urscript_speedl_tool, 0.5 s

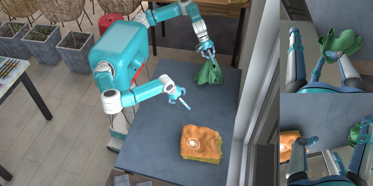R 88 1150 977, 32 90 28, 78 -42 47, 56, tips 0 -34 123, 96 0 108, 0 35 123, -96 0 108. L 309 1100 1239, 33 90 -28, -94 30 -13, 0, tips 0 5 121, 85 0 118, 0 -7 125, -78 0 121. Base. Camera 1369, -9 74 67, 99 12 0

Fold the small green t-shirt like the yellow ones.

speedl(in_tool([0.064, -0.004, -0.008, -0.26, 0.04, -0.11]), a=5) # right
rq_move(142) # right
set_thumb([0.000, 0.000, 0.000]) # right
set_index([0.000, 0.000, 0.000]) # right
set_middle([0.000, 0.000, 0.000]) # right
set_ring([0.000, 0.000, 0.000]) # right
speedl(in_tool([0.054, 0.011, -0.162, 0.21, 0.23, -0.05]), a=5) # left
rq_move(255) # left
set_thumb([0.000, 0.000, 0.000]) # left
set_index([0.000, 0.000, 0.000]) # left
set_middle([0.000, 0.000, 0.000]) # left
set_ring([0.000, 0.000, 0.000]) # left
set_base([0.000, 0.000, 0.000])
